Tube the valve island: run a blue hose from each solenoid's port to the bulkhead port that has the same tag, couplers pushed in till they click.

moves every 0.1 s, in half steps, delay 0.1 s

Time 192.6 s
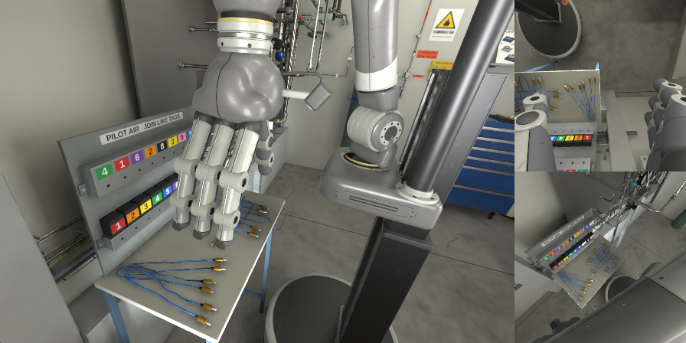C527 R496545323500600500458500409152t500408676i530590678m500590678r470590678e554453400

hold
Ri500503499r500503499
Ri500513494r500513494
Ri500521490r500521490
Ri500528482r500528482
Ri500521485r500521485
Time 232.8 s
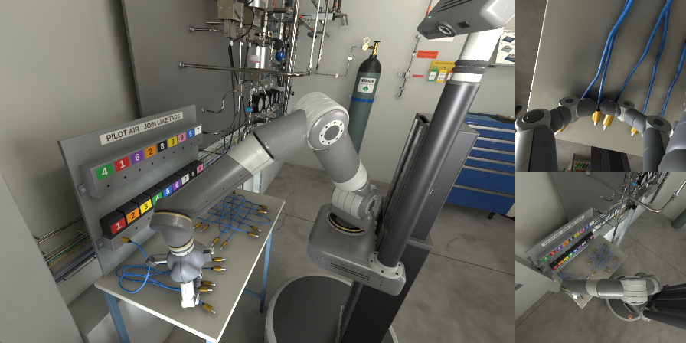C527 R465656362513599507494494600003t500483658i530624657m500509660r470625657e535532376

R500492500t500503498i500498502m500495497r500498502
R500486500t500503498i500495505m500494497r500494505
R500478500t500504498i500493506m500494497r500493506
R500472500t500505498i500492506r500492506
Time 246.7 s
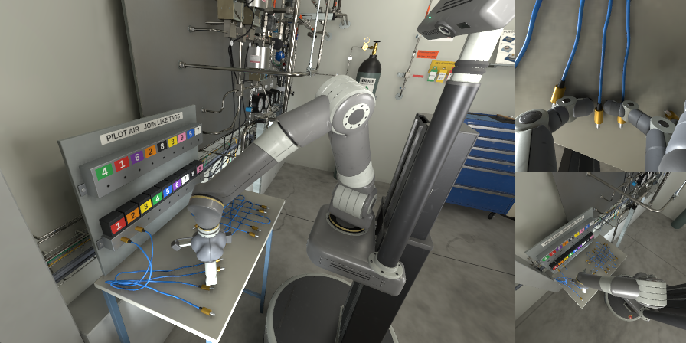C527 R472656379498600507475493597012t500479658i530625657m500514660r470621660e548523379

R502502501498500499500t500504500m500495500
Rt500504500m500495500
Rt500504500
Rt500505500
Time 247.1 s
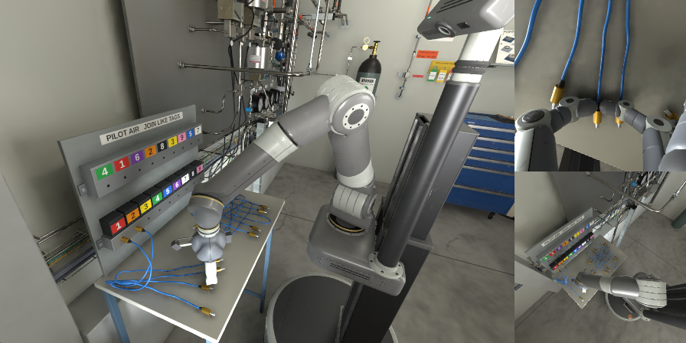C527 R472656379498600507475493597002t500483658i530625657m500509660r470621660e548523379

R500498500t500501499i500499501m500498499r500503497
R500492500t500502498i500496504m500496497r500501499
R500486500t500503498i500494505m500494497r500499500
R500478500i500493506m500494497r500499501
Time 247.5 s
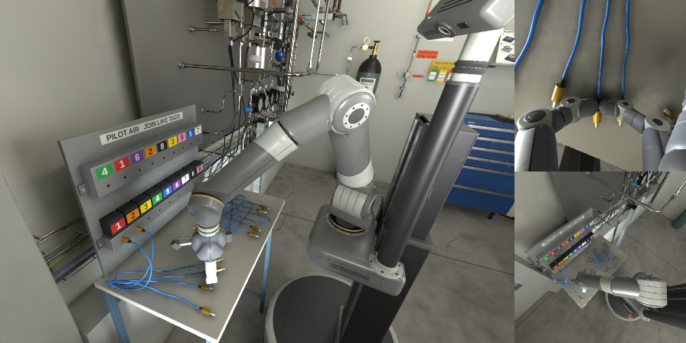C527 R472655379498600506475493597000t500485658i530623658m500508660r470620661e548523379

R500472500m500493497r500499501
R500472500t500504498i500493505r500499500
R500482500t500505498m500492496r500498501
R500494500t500506497i500494504m500491495r500498502
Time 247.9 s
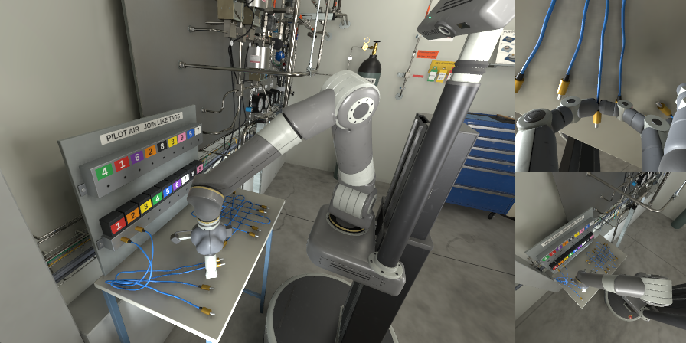C527 R472649379498600506475494597000t500485658i530615665m500507660r470617664e551521381

Ri500493504m500490495r500493505
Rt500506497i500493505m500489494r500492505
R500496500t500507496i500493504m500489493r500494504
R502482501i500494504m500488492r500495503
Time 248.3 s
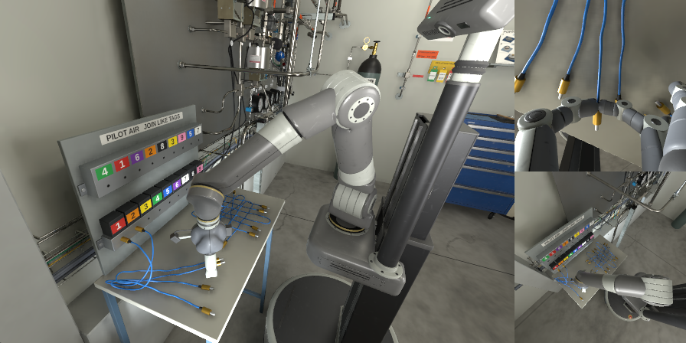C527 R472649379498600506475494597000t500485658i530607670m500507660r470609669e551520382

R503466502503496500500t500508496i500495503m500487492r500493504
R506452502508484499500i500495503m500487491
R508450503516472499500t500509495i500495502m500486490r500494503
R508458506523464499500i500496502m500485490r500494503
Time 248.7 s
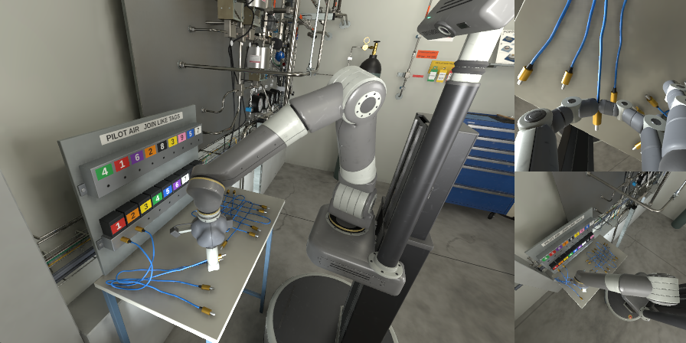C527 R473641379498599510467490594000t500485658i530602673m500507660r470603672e555518384

R510468507526458499500i500496502r500494503
R511478505529456501500e528496486
R509484504529456504500i500496501r500496502
R505488504526454504500
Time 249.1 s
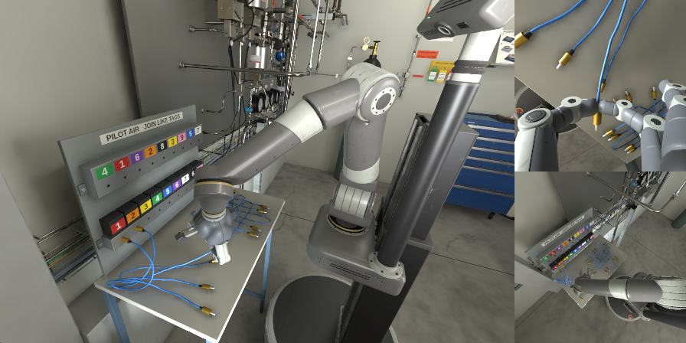C527 R475634381489595530437470572000t500485658i530596676m500507660r470597675e563516383

R499490504524454508500
R495490504520454510500
R487490501517452510500
R480492500513450509500
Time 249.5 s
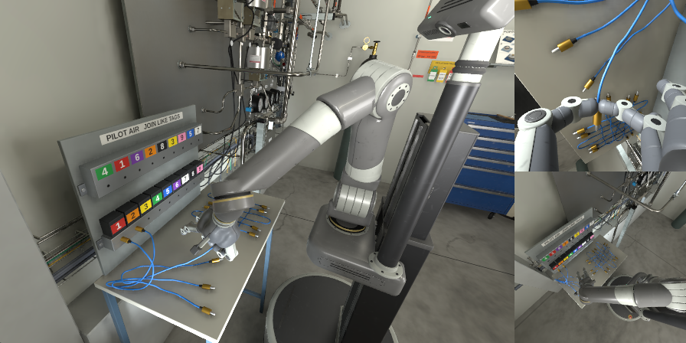C527 R473632382473589537421458544000t500485658i530594676m500507660r470595676e567514384

R472492497509450509500
R466492495506450509500
R462494494504450508500
R458494494501448508500
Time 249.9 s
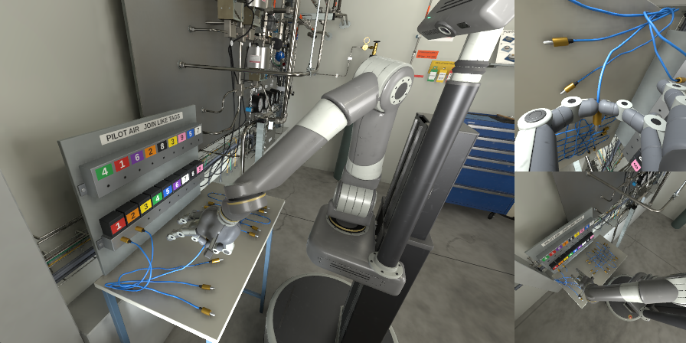C527 R466630381454584529414450508000t500485658i530594676m500507660r470595676e570512389

R455494497499448509500
R457496501497450510500
R458496504495450514500
R461496509493452517500
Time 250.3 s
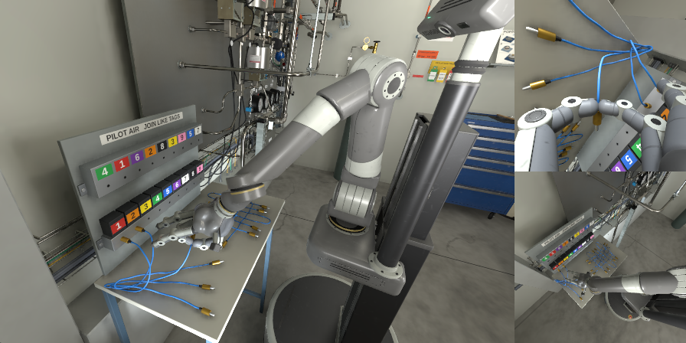C527 R456629380441580508421445475000t500485658i530594676m500507660r470595676e570510395

R465496514489454519500
R471498516485456521500
R475498521483460520500
R477500521481464519500e459512495
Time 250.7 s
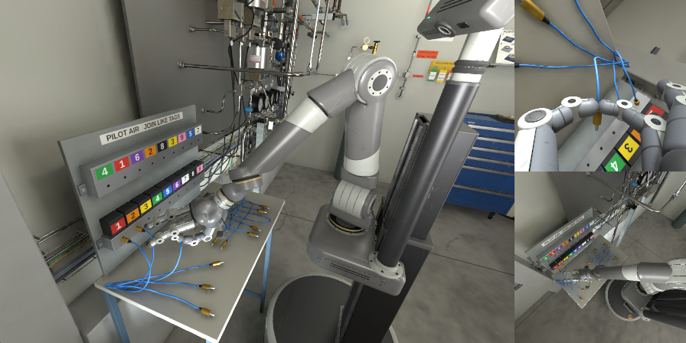C527 R449629382432571480442432455000t500485658i530594676m500507660r470595676e567510401

R481500523479468519500
R482500521477468518500
R481500526478470516500
R478502526477470515500
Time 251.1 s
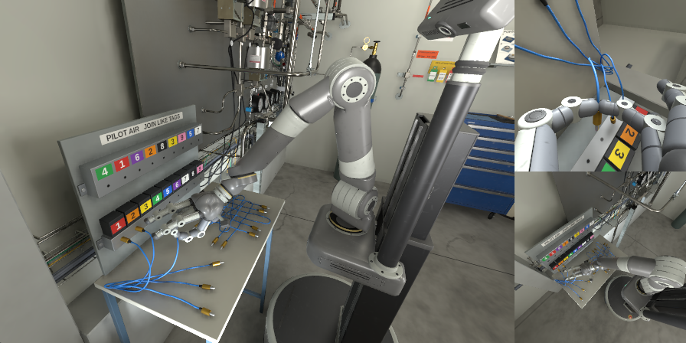C527 R445628385432556453464419454000t500485658i530594676m500507660r470595676e556513400

R471502526474470516500
R463502530472468514500
R456502533472472512500
R450502531474478508500t500508496i500500501m500484489r500499500
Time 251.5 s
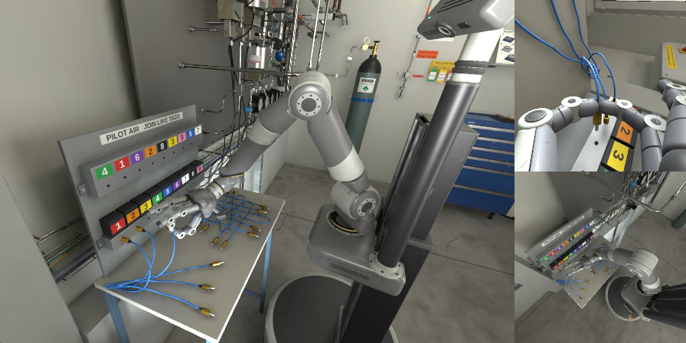C527 R439628390441539429483408464000t500485658i530594676m500507660r470595676e535523404

R453500523481486506500
R464500516489494505500e459536522
R477498508495498504500
hold
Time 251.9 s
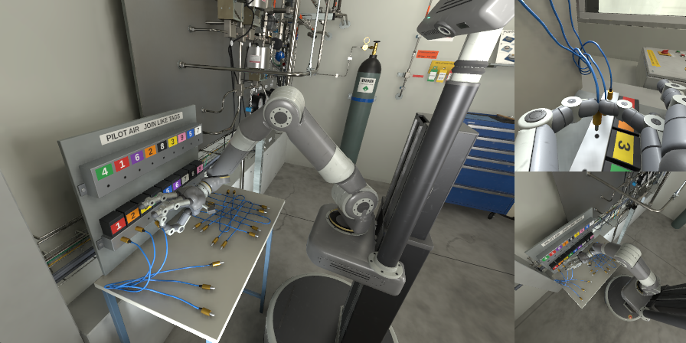C527 R430628394447527420490404474000t500485658i530595676m500507660r470594676e521534413

hold
hold
hold
R492498504
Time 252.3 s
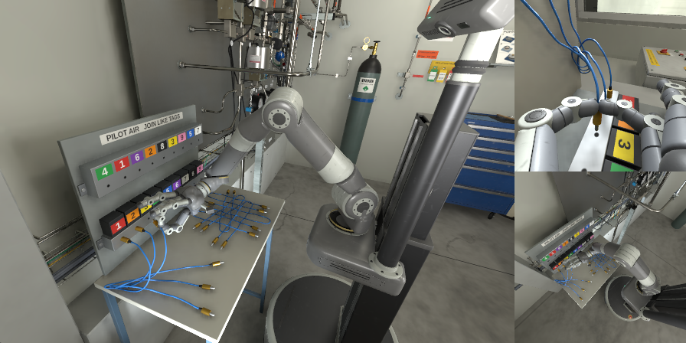C527 R430628395447527420490404474000t500485658i530595677m500507660r470594676e520535413

R485498507
R484500505
R486502502
R487500501
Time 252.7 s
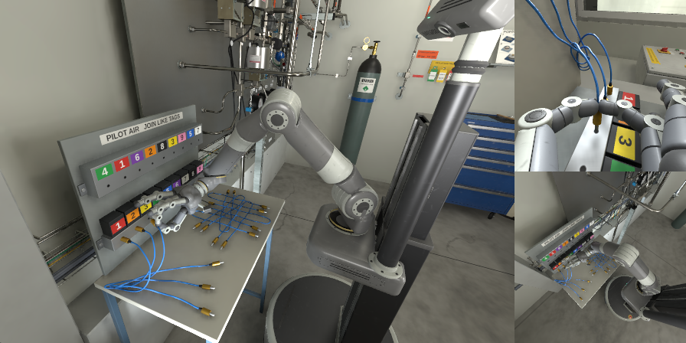C527 R427628396447527420490404474000t500485658i530595677m500507660r470594676e519536414

R490500503
R496500505
R500498507
R502496511
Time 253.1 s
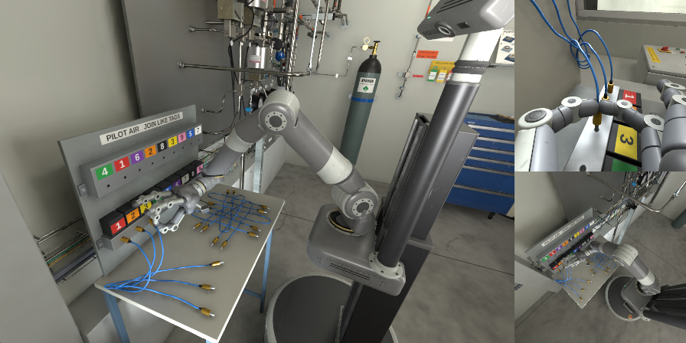C527 R425628396447527420490404474000t500485658i530595677m500507660r470594676e518537414

R502496514
R504496515
R504496515t500510494m500485490
R501496516
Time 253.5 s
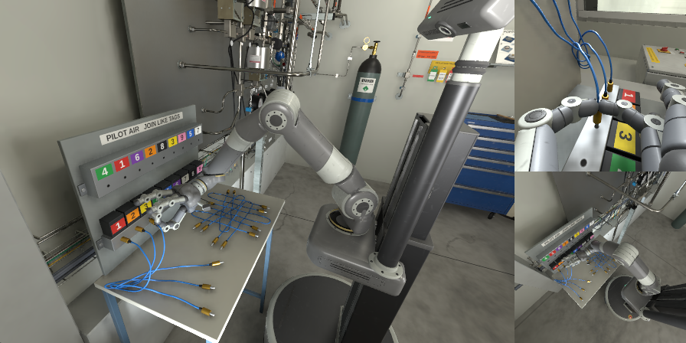C527 R426627398447527419490404474000t500485658i530595677m500507661r470594676e518536415

R498496513
hold
hold
hold
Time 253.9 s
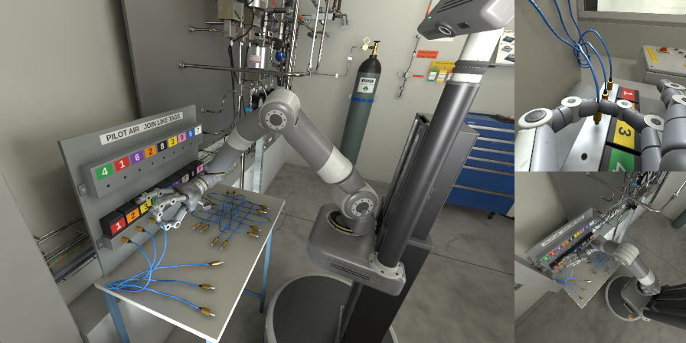C527 R427627399447527419490404474000t500485659i530595677m500507661r470594676e518536416

hold
hold
hold
hold
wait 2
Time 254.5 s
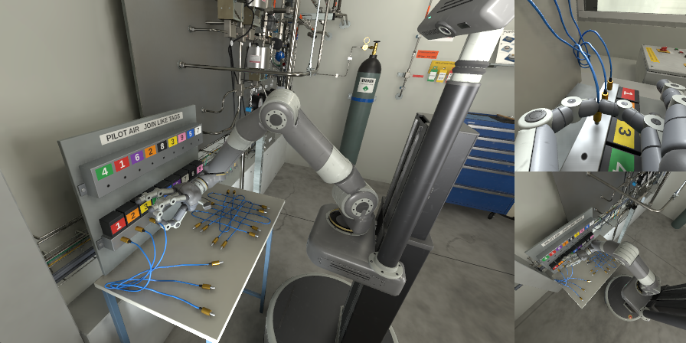C527 R427627399447527419490404474000t500485659i530595677m500507661r470594676e518536416

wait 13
R495498511t500512493i500501499m500482488r500501500
R492498514t500517489m500475481r500502499
R488498516m500474481r500501500
R486498512t500518488m500474480
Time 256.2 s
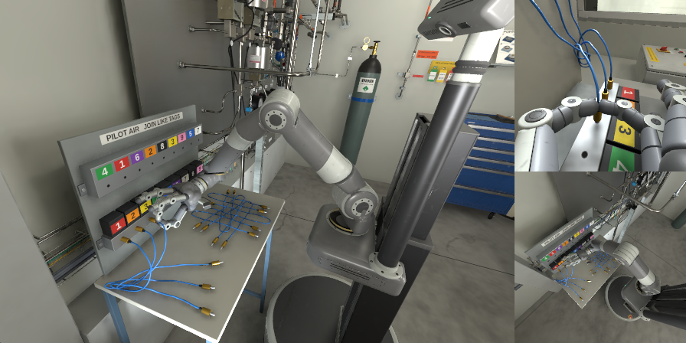C527 R426627400447527419490404474000t500485659i530595676m500507661r470595676e518536417

R478498516m500473480r500499500
R473498520
R473496520
R482498514
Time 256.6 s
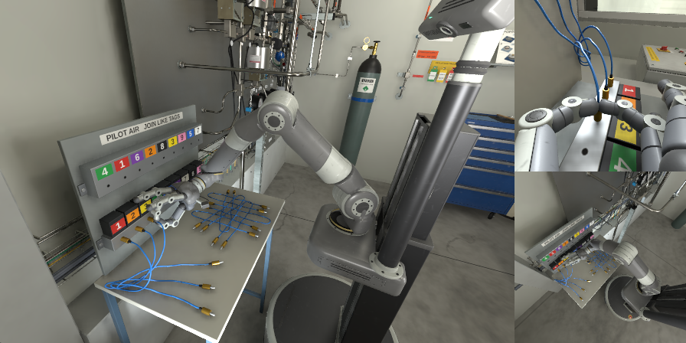C527 R424627400448527419490404474000t500486659i530595676m500507661r470595676e517538418

R490498510i500499501
R498498506
R501498506
R504498505
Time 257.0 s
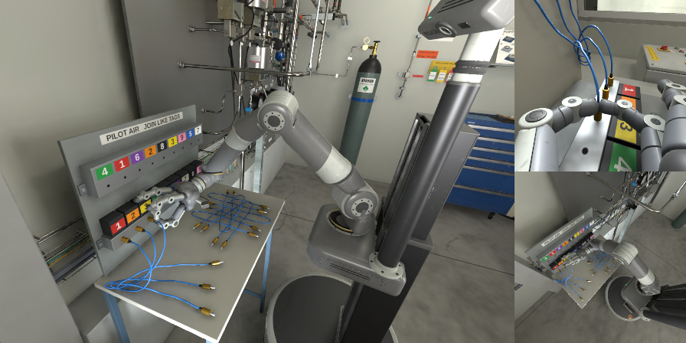C527 R425627400447527419490404474000t500486659i530595676m500507661r470594676e517537417

hold
R502498504
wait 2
R500498503t500515490i500503498m500476482r500503499
R500500500t500503495i500514492m500494491r500515493
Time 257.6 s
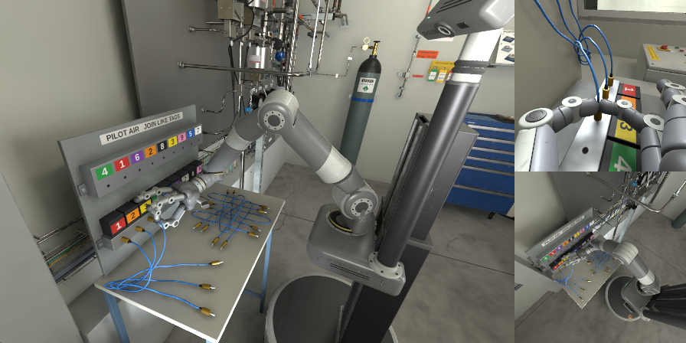C527 R425627400447527419490404474000t500486659i530595677m500507662r470594676e517537417

Rt500489499i500524486m500514498r500519490
R503498502t500483501i500521487m500522499r500522486e500500493
R512494511t500481502i500516489m500524500r500516489
R523490519503500500500t500488502i500510492m500514501r500513490
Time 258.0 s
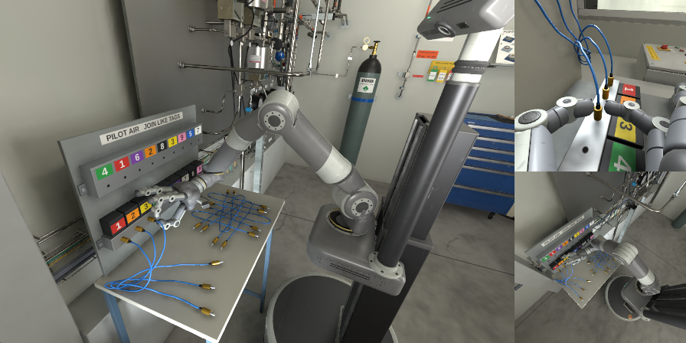C527 R426627401447527420490404474028t500473659i530618663m500525660r470618663e518536417

R544482527512498497500t500495500m500505500
R562476528520494493500
R573472522533490489500t500500499m500499500
R575476516541486488500
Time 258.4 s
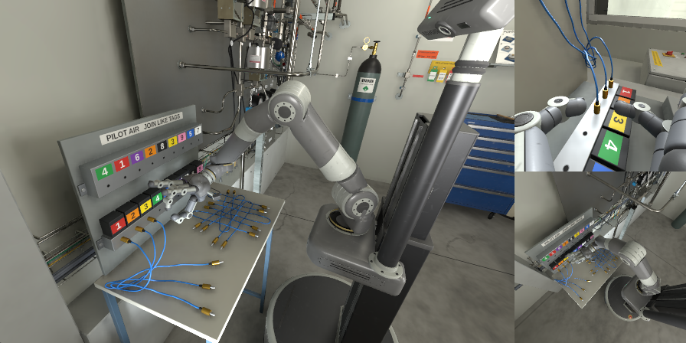C527 R436623406450538422488408463038t500468659i530624658m500530660r470624657e524530416

R571482512543478492500e564456460
R561494515542470496500
R548506515538464503500
R540512517534460508500
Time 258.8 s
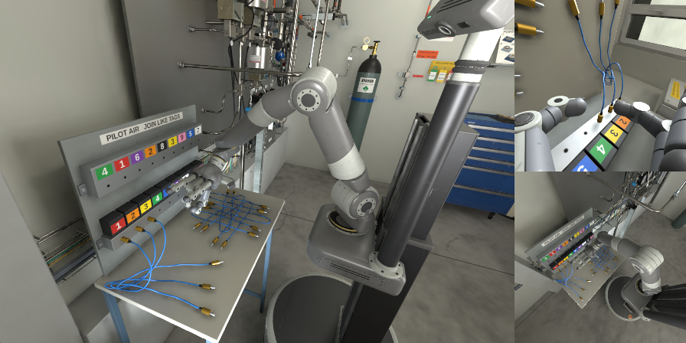C527 R451621410464563431494424435037t500468658i530624658m500529660r470624658e538521408

R533518522531458512500
R528520526530460517500
R524522532530462517500
R518524536530462517500
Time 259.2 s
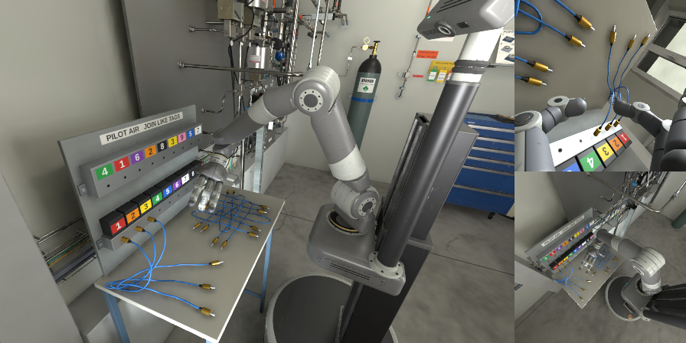C527 R458625415477575438524442422037t500468658i530624658m500529660r470624658e539520406

R510528537530460517500
R504530535529460514500e479516477
R496532532529460511500e473522473
R490532530530460510500
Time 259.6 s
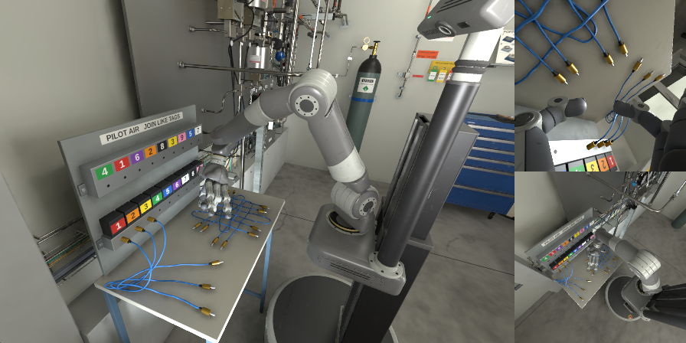C527 R461631423484585450554465423037t500468658i530624658m500529660r470624658e536522403

R488534526530462507500
R487536525528466506500
R485538524522472504500
R485538521516476505500
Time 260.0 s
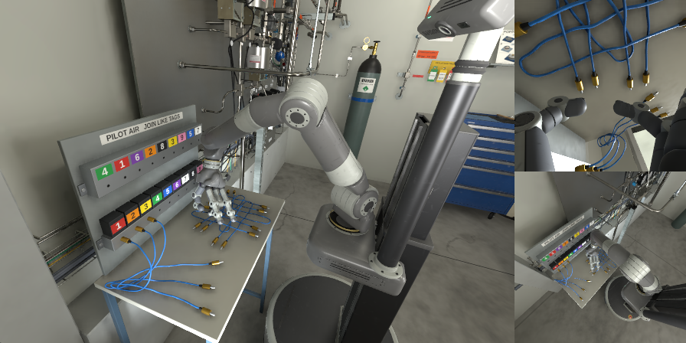C527 R458640430492593465575483437037t500468658i530624658m500529660r470624658e530527397

R485534517510484503500
R489528512504492501500
R492516507502496501500
hold
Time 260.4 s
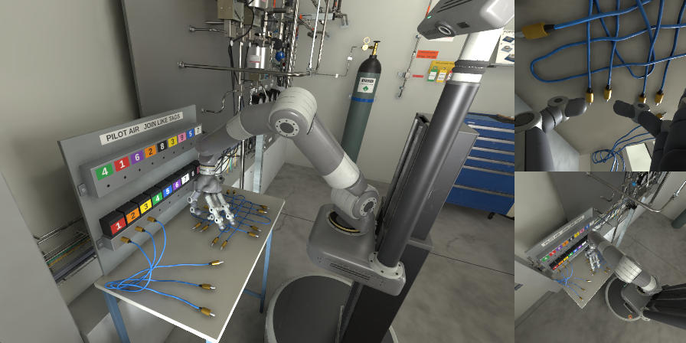C527 R455647433494595470582488445037t500468658i530624658m500529660r470624658e524533396

hold
hold
R496510502t500505500m500496500
R491520506m500495500
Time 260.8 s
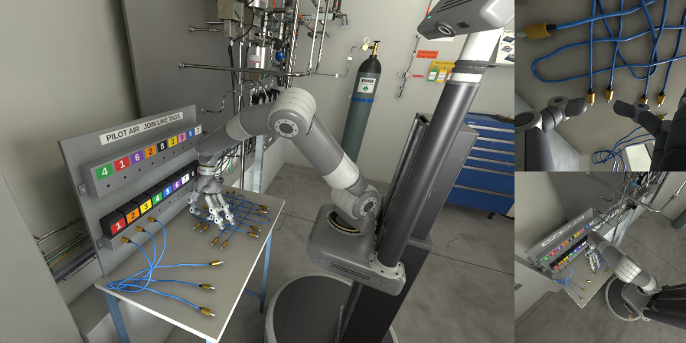C527 R455647433494595471582488445037t500468658i530624658m500529660r470624658e524533396

R486526505t500505500
R486526505500502500500t500504500m500495500
R492524504m500495500
R499524502t500503500
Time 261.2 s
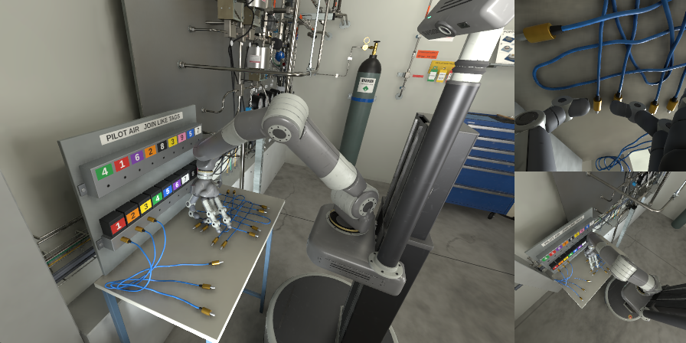C527 R452653435494595471582488444026t500473658i530624658m500523660r470624658e520537397

R501518498t500503499m500495500
R500510500t500504499m500495500
Rt500504500m500496501
R500504500t500504500m500496501
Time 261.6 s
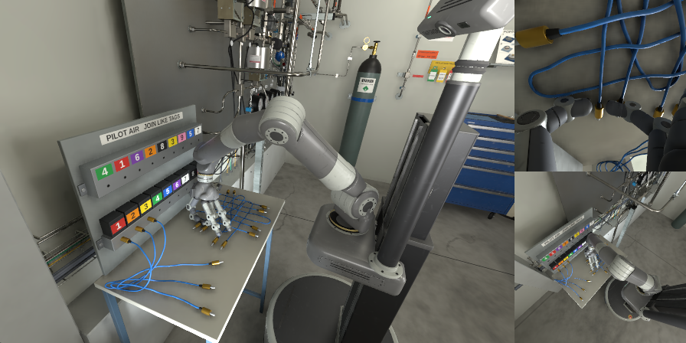C527 R452656435494595471582488444016t500477658i530624658m500516659r470624658e518539397

Rt500504500m500496501
Rt500504500m500496501
Rt500504500m500496501
Rt500504500m500496501
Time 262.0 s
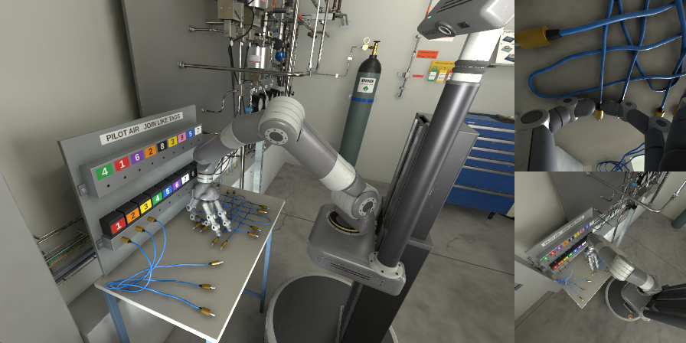C527 R452656435494595471582488444007t500481658i530624658m500511660r470624658e518539397

Rt500505500m500496501
Rt500505500m500496500
R498498499t500501499m500497498
R500494497t500504496i500498502m500491494r500497502
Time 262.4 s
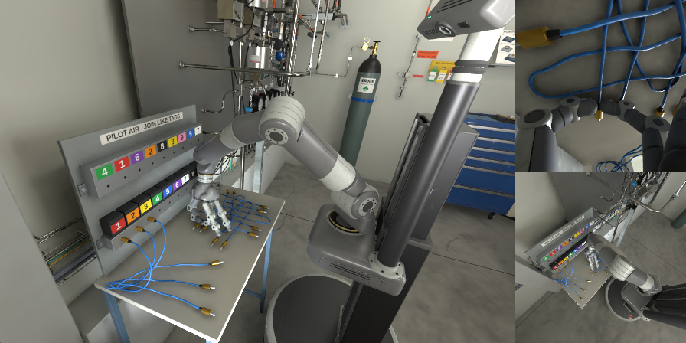C527 R452656435494595471582488444003t500484659i530624658m500510661r470624658e518539397

R504486498t500507494i500494505m500486490r500493506
R508476499t500509494i500490508m500486491r500490508
R512472497t500510494i500491507m500486492r500492506
R515472493i500492506r500494504
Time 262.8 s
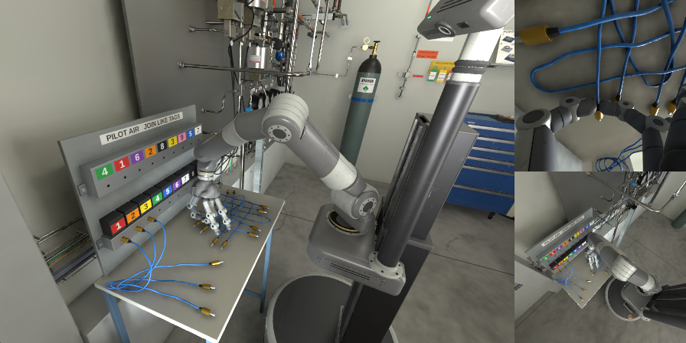C527 R453652434494595471582488444003t500483659i530617664m500509659r470614666e520537397

R511482495i500492505r500497502
Rt500509496i500492505m500487493
R500500500i500493505
Ri500492504r500502498
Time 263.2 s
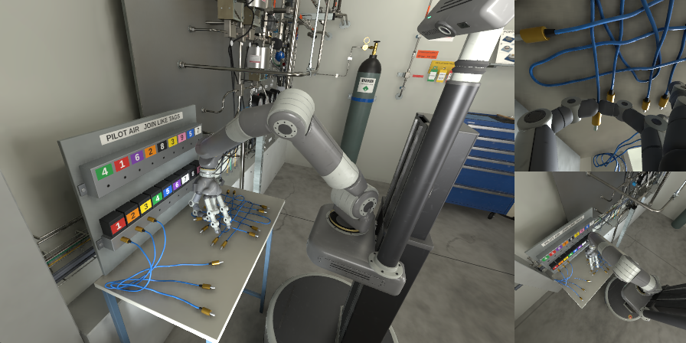C527 R455649433494595471582488444000t500485657i530607670m500507659r470606672e523534396

hold
R500498500t500509495i500499500m500486492
R502482497497500498500i500497501
R508464493494504498500i500495502m500486491e515486503
